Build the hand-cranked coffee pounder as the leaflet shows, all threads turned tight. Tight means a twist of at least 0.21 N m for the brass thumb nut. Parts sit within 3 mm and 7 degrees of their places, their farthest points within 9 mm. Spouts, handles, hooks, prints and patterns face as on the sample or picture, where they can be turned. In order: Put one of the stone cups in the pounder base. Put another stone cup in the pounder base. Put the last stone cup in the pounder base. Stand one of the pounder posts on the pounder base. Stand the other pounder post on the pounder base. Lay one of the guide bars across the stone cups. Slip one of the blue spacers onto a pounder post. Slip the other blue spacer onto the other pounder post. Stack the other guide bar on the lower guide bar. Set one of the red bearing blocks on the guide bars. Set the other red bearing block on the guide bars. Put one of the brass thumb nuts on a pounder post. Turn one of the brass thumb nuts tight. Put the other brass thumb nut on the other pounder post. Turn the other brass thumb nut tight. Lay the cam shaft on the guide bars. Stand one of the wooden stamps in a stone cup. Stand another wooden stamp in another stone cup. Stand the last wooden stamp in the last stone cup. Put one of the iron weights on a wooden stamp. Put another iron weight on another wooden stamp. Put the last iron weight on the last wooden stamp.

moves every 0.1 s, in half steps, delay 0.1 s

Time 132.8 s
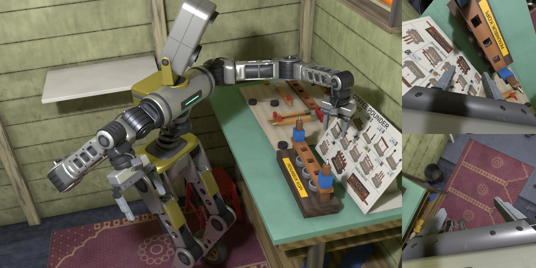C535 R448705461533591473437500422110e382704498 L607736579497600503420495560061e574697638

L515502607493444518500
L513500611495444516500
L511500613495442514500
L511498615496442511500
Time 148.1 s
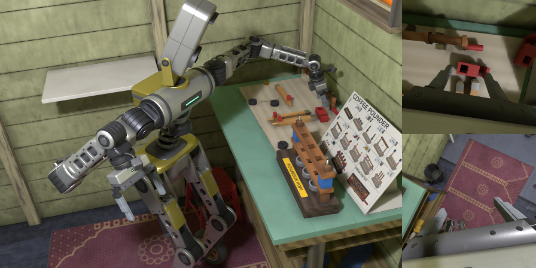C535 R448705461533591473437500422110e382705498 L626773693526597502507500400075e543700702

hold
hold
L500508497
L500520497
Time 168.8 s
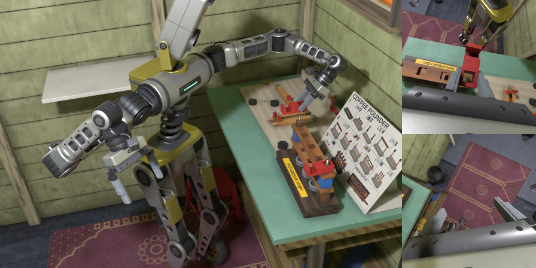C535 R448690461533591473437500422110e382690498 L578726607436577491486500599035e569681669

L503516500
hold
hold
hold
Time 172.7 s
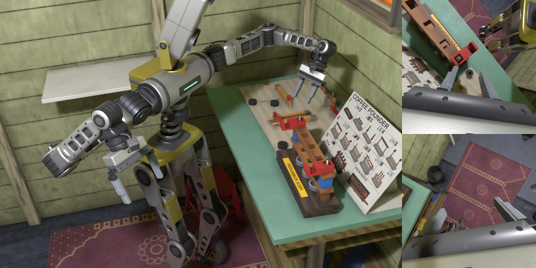C535 R448690461533591473437500422110e382690498 L583723619459588476426483565049e560680686

L518500537523444490500
L517506538523444490500
L515512536521444491500
L515528536521444491500
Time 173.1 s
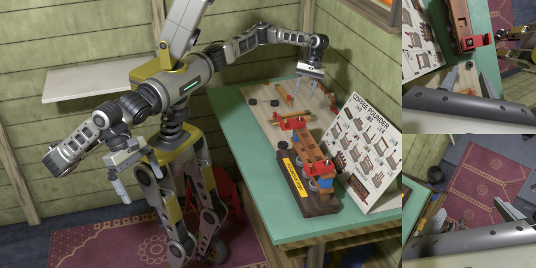C535 R448690461533591473437500422110e382690498 L587724627476595478405482524049e554681693

L514554537521446491500
L514584537521448491500
L515606536521450491500
L514618535520452493500
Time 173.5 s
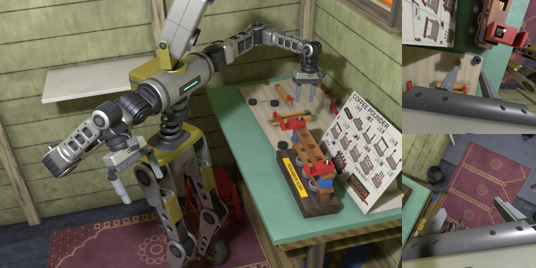C535 R448690461533591473437500422110e382690498 L590738636490599486402488481049e549683697

L511620534518454491500
L508610529517462492500
L507592522511472494500
L505572514506482495500
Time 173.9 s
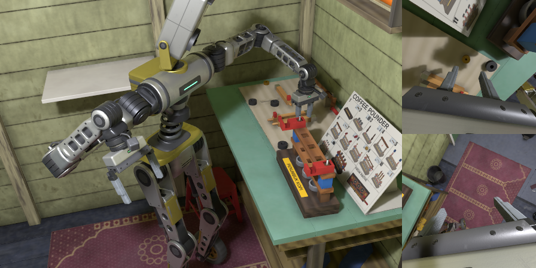C535 R448690461533591473437500422110e382690498 L593763643498600498413498451049e550685696

L502552506503490498500
L500534500
L500522500
L500512500
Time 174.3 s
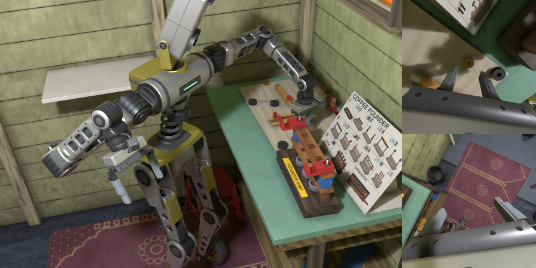C535 R448690461533591473437500422110e382690498 L593774644500600500416500445049e553686694

hold
hold
hold
L500506500
L502516499
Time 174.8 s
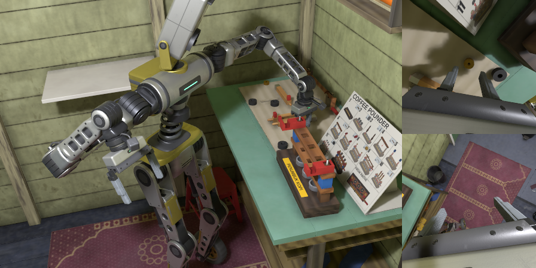C535 R448690461533591473437500422110e382690498 L593775644500600500416500445049e553686693

L502528499
L500536500
L497540500
L500538500
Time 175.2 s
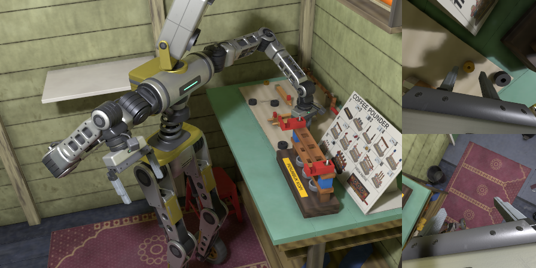C535 R448690461533591473437500422110e382690498 L593782644500600500416500445049e555688691

L500534500
L500530500
L500520500
L500510500
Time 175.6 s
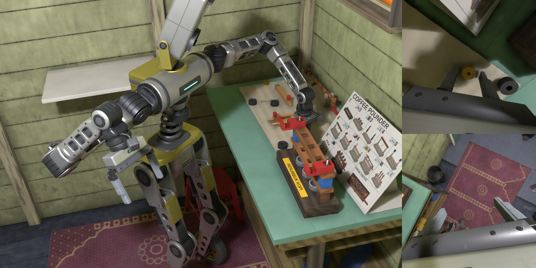C535 R448690461533591473437500422110e382690498 L593789644500600500416500445049e557690688

L500504500
hold
hold
L500500500500500500460
L500500500500500500460
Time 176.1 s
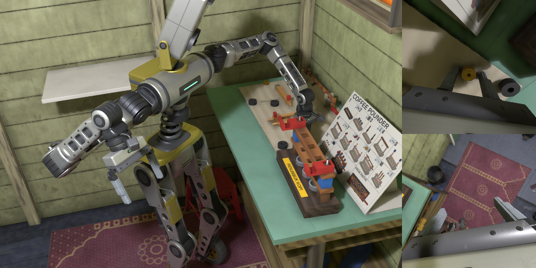C535 R448690461533591473437500422110e382690498 L593790644500600500416500445049e558690688

L500500500500500500460
hold
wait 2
L500488500
L499472498
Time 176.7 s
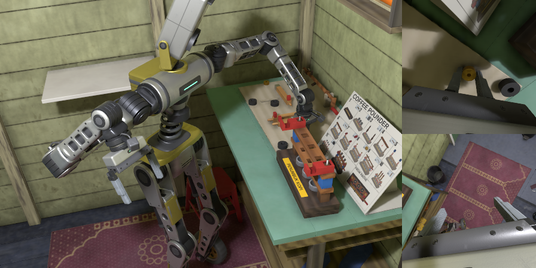C535 R448690461533591473437500422110e382690498 L593790644500600500416500445031e558690688

L494448495500494500500
L487426490498488501500
L479404483498482501500
L473392478497478502500
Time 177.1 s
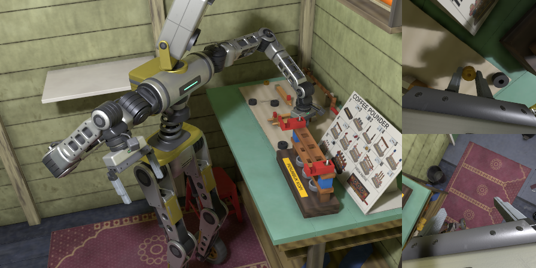C535 R448690461533591473437500422110e382690498 L592781643500600500418500443031e554687692

L468388474497476502500
L465388474498474504500
L464386477498474504500
L464388477498472504500
